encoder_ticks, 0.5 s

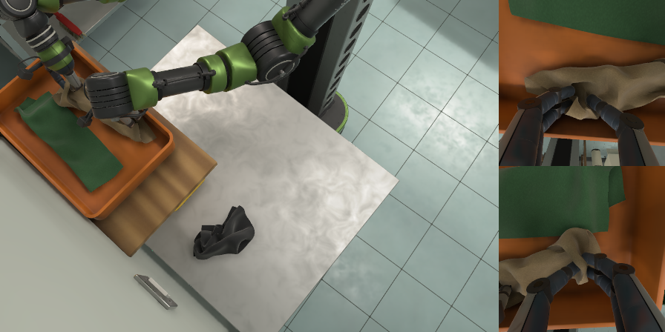R joints 9 31 89 44 -112 99, 648 -232 1195, 12 0 -99, 0 -100 0, 0, tips 0 -8 146, 12 8 147, -12 7 148. L joints -23 39 73 39 -97 125, 613 -84 1189, -10 0 -100, 0 -100 0, 17, tips 0 15 146, 12 -19 147, -12 -19 147. Torso joints 842. Base. Camera 729 413 2141, -21 -19 -96, -66 75 0
2145,2401,3056,2552,771,3174,0,0,-8,146,12,8,147,-12,7,148,1787,2494,2882,2489,946,3473,17,0,15,146,12,-19,147,-12,-19,147,842,0,0,2048

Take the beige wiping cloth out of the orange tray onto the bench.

2145,2401,3056,2552,771,3174,0,0,19,129,12,-13,136,-12,-15,136,1787,2494,2882,2489,946,3473,0,0,4,146,12,-7,147,-12,-10,147,842,0,0,2048
